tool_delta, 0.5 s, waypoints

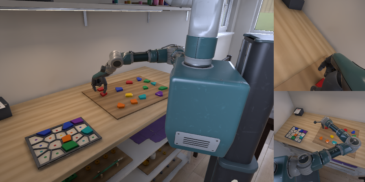R -206 438 937, -1 100 1, -93 -1 38, 29, tips 15 16 124, 15 77 125, 6 43 74, -10 40 66, -22 39 60. Base. Camera 503, 1 42 91, 100 -2 0

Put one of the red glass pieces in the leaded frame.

R455512517500499516501t500500500i500500500m500500500r500500500l500500500 B500500500
